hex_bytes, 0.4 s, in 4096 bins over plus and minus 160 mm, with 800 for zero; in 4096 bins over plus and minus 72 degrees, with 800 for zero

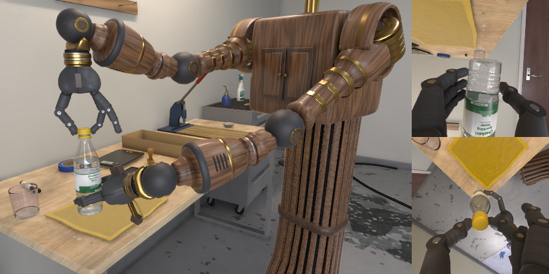R -295 168 699, 0 100 -3, 94 1 34, 24, tips 0 -22 145, 23 78 145, 0 20 146, -23 78 145. L -284 342 691, -81 38 45, -49 0 -87, 54, tips 0 41 144, 23 -29 147, 0 -31 147, -23 -31 147. Camera 499, 0 26 97, 100 -1 0

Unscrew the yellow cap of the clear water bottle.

7F87FD7F8800800800C768006CF8718008078028009CB8D7800800800800800800800800800B05800800800800800800800800800800800800
